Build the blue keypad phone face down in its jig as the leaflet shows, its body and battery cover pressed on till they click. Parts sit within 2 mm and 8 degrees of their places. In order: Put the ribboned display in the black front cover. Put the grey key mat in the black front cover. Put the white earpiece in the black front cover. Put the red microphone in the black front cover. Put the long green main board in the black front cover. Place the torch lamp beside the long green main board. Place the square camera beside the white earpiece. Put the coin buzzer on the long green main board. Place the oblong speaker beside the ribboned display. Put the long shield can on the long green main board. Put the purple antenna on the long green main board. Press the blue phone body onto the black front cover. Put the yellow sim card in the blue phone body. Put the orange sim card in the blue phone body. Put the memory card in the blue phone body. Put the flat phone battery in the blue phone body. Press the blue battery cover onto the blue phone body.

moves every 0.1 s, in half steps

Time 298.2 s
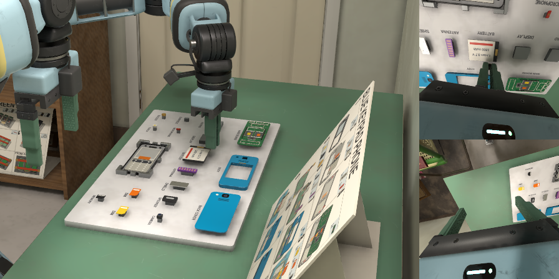C526 R442610481500600500525500597110e401569417 L500652567500600499539501592006e473591638

L443490560500482500500
L445502559499484502500
L454510549499486502500
L467520534501490502500
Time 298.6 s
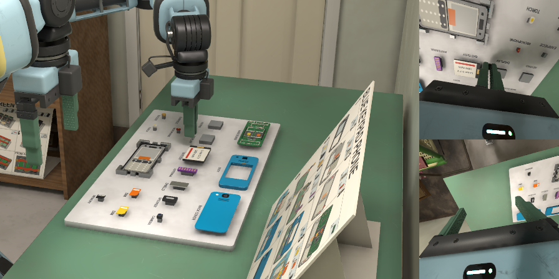C526 R442610482500600500525500597110e401569417 L489653579500600499528501596006e466592652

L480526519502494501500
L491524508
L499518504
hold
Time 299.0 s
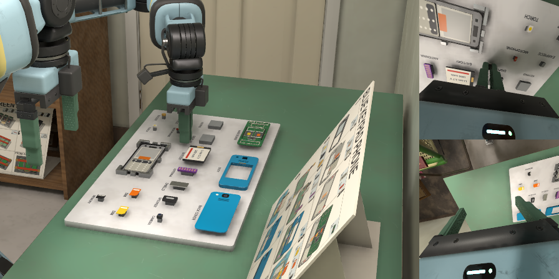C526 R442610481500600500525500597110e401569417 L487658581500600500526500597006e464594654

L500504500
hold
hold
L500502500
L500506500
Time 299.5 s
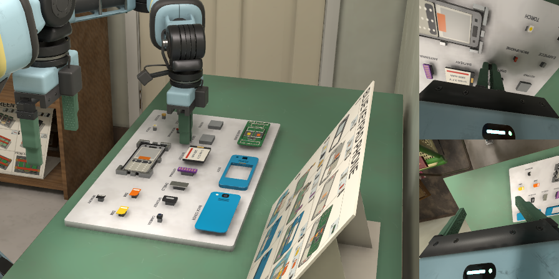C526 R442610481500600500525500597110e401569417 L487658581500600500526500597006e464594654

L501506498
L501504498
hold
hold
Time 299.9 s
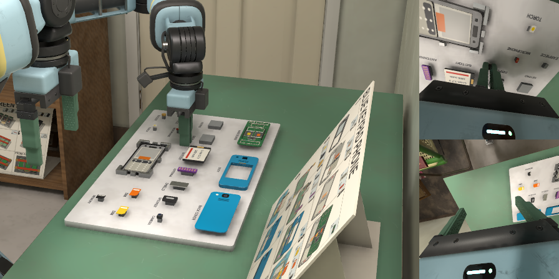C526 R442610481500600500525500597110e401569417 L487659581500600500526500597006e465595654

hold
L500500500500500500510
L500500500500500500504
hold
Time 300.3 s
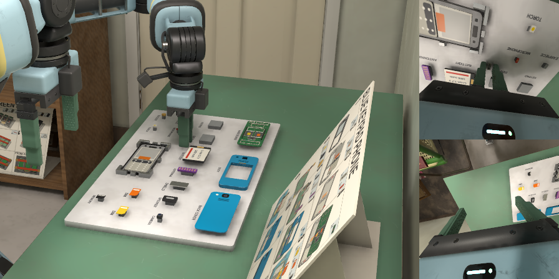C526 R442610481500600500525500597110e401569417 L487659581500600500526500597010e465595654

hold
L500498500
L500494500
L500492500500500500504
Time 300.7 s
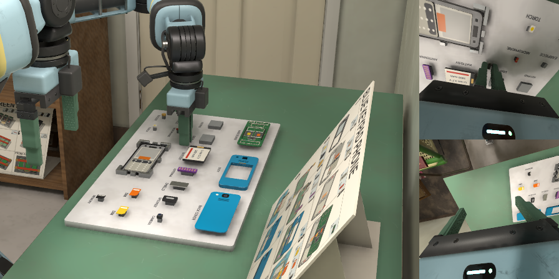C526 R442610481500600500525500597110e401569417 L487658581500600500526500597010e465595654

L500490500
L500492500
hold
hold
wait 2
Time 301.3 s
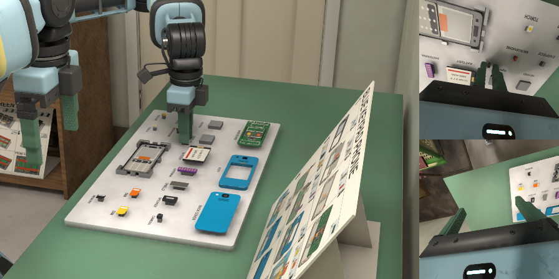C526 R442610481500600500525500597110e401569417 L487657581500600500526500597014e464594654

L500494500500494500500
L500488500500488500511e500488500
L500490500500472500500e498488501
L500494500500456500500e500496500
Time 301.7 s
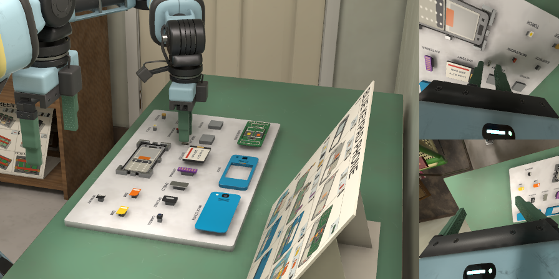C526 R442610481500600500525500597110e401569417 L487655581500600499511501599025e464593654

L502496501500444500500
L499500502499438502500
L501494498498436499500
L498498499500436500500
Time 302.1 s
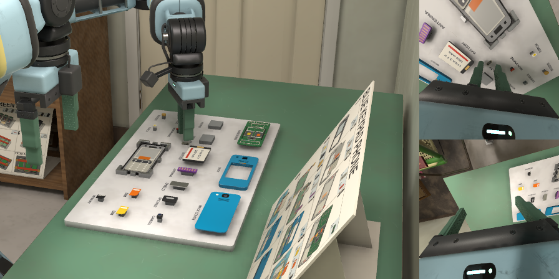C526 R442610482500600500525500597110e401570417 L487655581500600499464501593025e464593655

L500498500500436500500e501494496
L501500498500436500500
L501500498500436500500
L499500498500438500500
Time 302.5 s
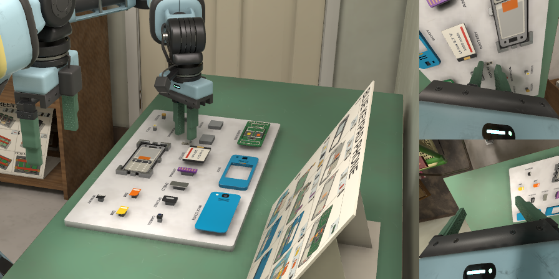C526 R442610481500600500525500597110e401570417 L487655581500600499425500566025e464592654

L499500498500442500500
L499500498500448500500e501494498
L500502500500458500500
L500502500500468500500
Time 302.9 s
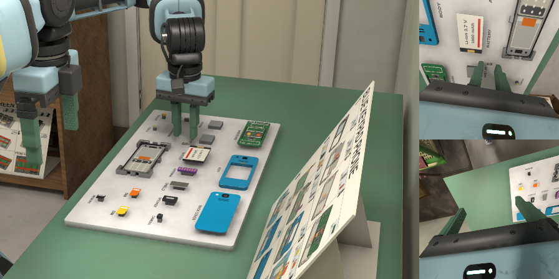C526 R442610481500600500525500597110e401569417 L487655580500600499406500535025e465591654

L500504500500478500500
L500502500500486500500
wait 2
L500500500500500500500
hold
L500502500
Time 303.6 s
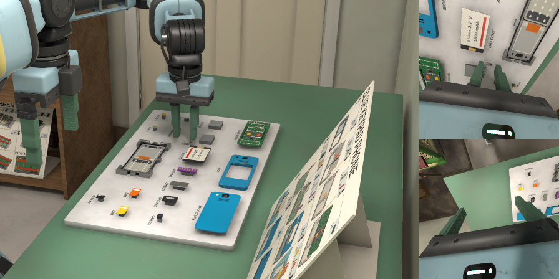C526 R442610481500600500525500597110e401569417 L487655580500600500403500526025e465592654

L500508500
L498516499500502500500
L498516499
L500514500
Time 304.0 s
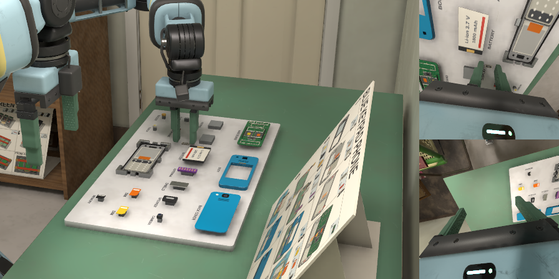C526 R442610481500600500525500597110e401569417 L487658580500600499404500527025e465593654

L500510500
L500506500
hold
hold
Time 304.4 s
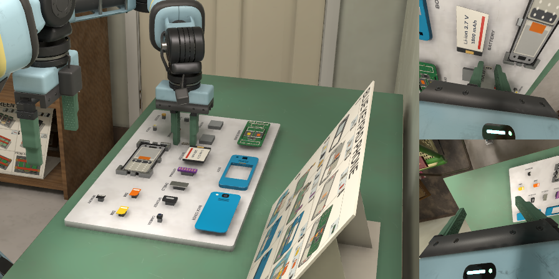C526 R442610481500600500525500597110e401569417 L487659580500600500404500527025e465594654

L500500500500500500488
hold
hold
hold
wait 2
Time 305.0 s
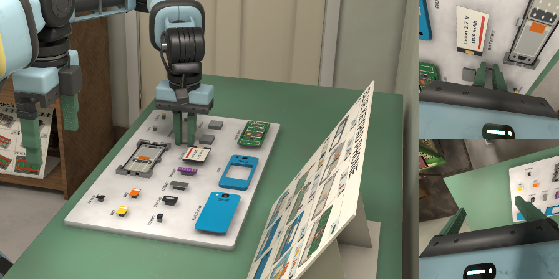C526 R442610481500600500525500597110e401569417 L487659580500600500404500527015e465594654

L500488500
L496476499
L477468493
L456468485
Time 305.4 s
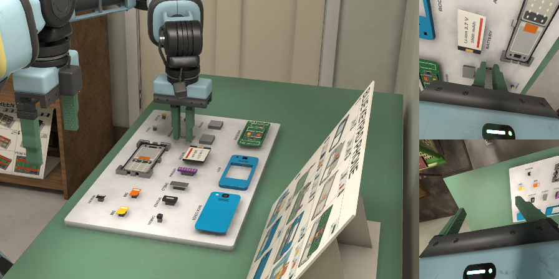C526 R442610481500600500525500597110e401569417 L485655580499600500404500527015e465592654

L442480479e504482495
L435498479
L447514482
L466522488
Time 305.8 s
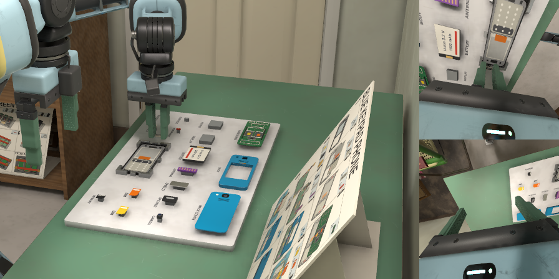C526 R442610481500600500525500597110e401570417 L472654576500600500404500527015e466591652

L483524495
L496520499
L500510500
hold
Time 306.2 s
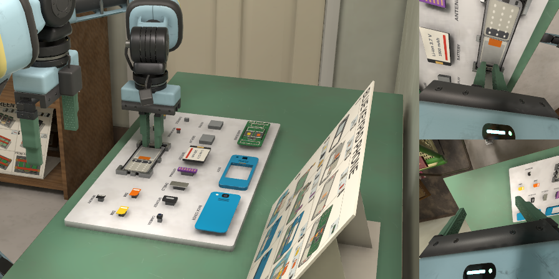C526 R442610481500600500525500597110e401570417 L470658575499600500404500527015e466592652

hold
L500502500
L500504500
L500506500
hold
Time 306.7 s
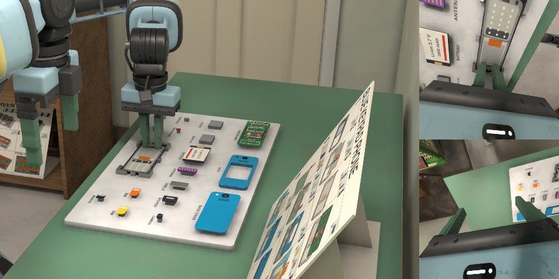C526 R442610481500600500525500597110e401570417 L470658575499600500404500527015e466593651

hold
L500502500500498500504
hold
L500500500500500500500
L500498500
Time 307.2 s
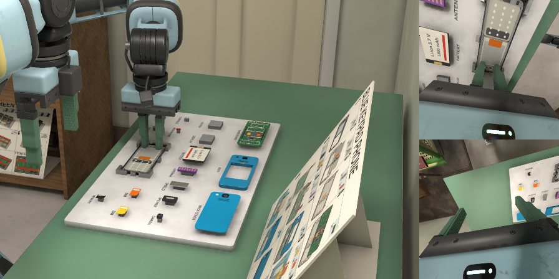C526 R442610481500600500525500597110e401570417 L470658575499600500403500526019e466593651

L500494500500500500504
L500490500
L500490500
hold
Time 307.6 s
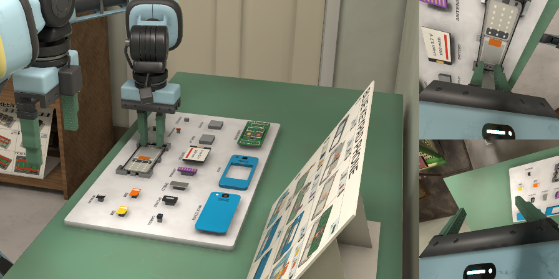C526 R442610481500600500525500597110e401570417 L470657575500600500403500526023e466592652

hold
hold
L503488505
L509478513500500500496
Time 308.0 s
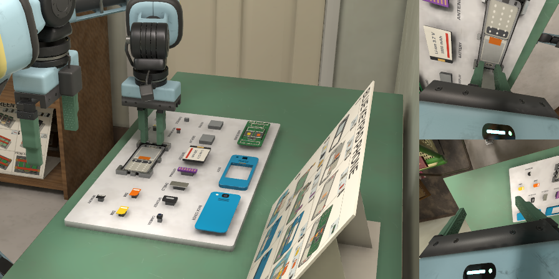C526 R442610481500600500525500597110e401570417 L470655576499600500403500526023e466592652

L523478536
L535484558
L542492571e457498554
L542500569
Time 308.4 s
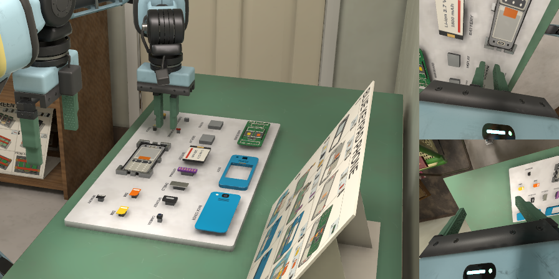C526 R442610482500600500525500597110e401569417 L478652588500600499403500526019e459591661

L535508558
L524514545
L515514525
L507514510
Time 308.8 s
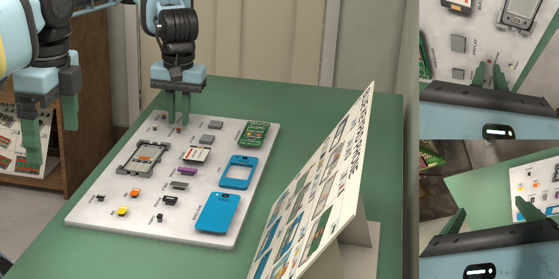C526 R442610482500600500525500597110e401569417 L483655596499600499403500526019e454593667

L501510502
L500504500
hold
hold
L501504498
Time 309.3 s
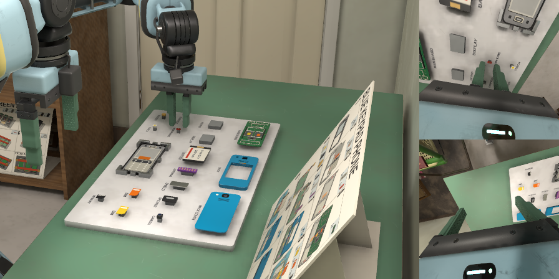C526 R442610481500600500525500597110e401569417 L483656596500600500403500526019e453594667

L501508498
L500508500
L500506500
hold
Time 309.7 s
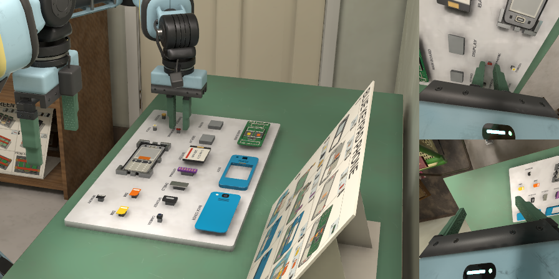C526 R442610481500600500525500597110e401569417 L483657596500600500403500526019e454594667

hold
L500500500500500500489
hold
hold
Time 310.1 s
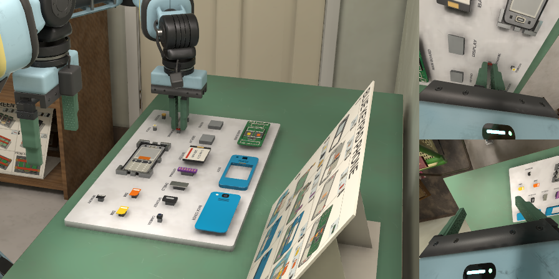C526 R442610481500600500525500597110e401569417 L483657596499600500403500526009e454594667

hold
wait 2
L501488498
L498478493
L488476471
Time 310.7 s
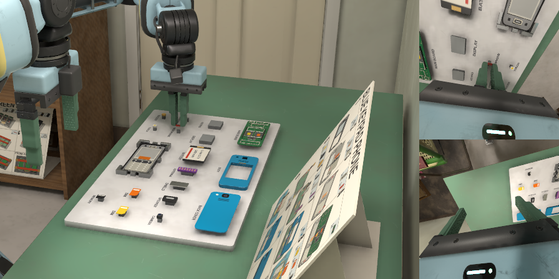C526 R442610482500600500525500597110e401569417 L483654595500600500403500526009e454593667

L478478448e530482469
L471486427e544480450
L465494415
L462500410
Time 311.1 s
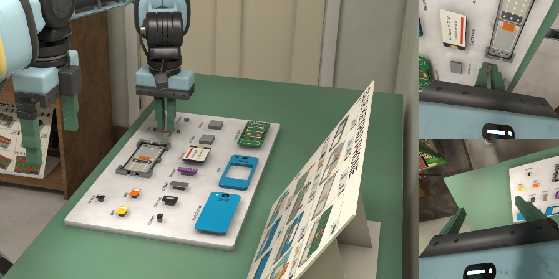C526 R442610481500600500525500597110e401570417 L476652579500600500403500526009e463590656

L462500410
L461500412
L463502414e539492416
L469504422e531490422
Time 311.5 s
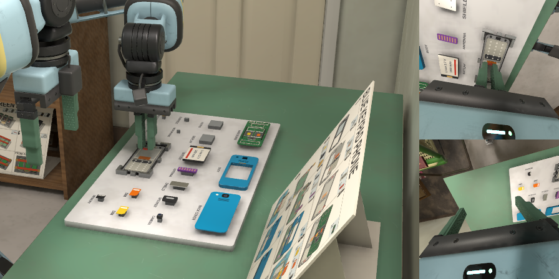C526 R442610481500600500525500597110e401569417 L467652559499600500403499526009e473589638

L474508434
L480518455
L488524471
L496522486
